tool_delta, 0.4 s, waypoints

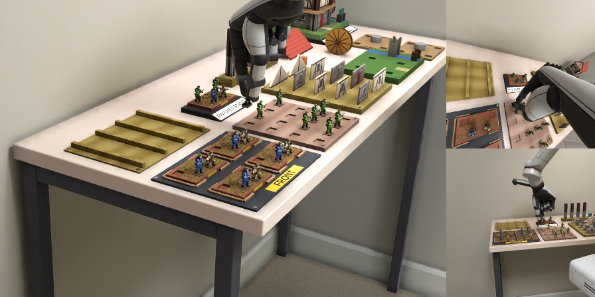R 67 423 1252, 1 100 -3, -37 4 93, 0, tips 21 53 177, 23 81 178, 9 62 98, -14 58 86, -30 57 78. Camera 501, 2 40 92, 100 -5 0

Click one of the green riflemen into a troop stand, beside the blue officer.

R611402494501499502500t501504499i500497499m500500500r500500500l501500500
